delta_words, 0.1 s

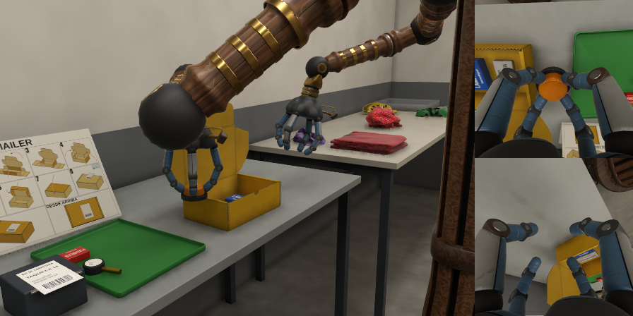R 195 311 1490, -29 95 -11, -54 -26 -80, 84, tips 0 -52 179, 52 0 179, 0 52 179, -52 0 179. L -127 336 1111, 0 100 0, 11 0 -99, 45, tips 0 32 178, 34 0 179, 0 -33 178, -31 0 178. Base. Camera 1255, -1 23 97, 100 2 0

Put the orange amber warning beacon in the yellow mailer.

R right 0 open 1t500500500i501500500m500500500r500500500 L right 35 away 49 tipaway 0 close 15t500485493i478500490m501522490r519499491 B500500500
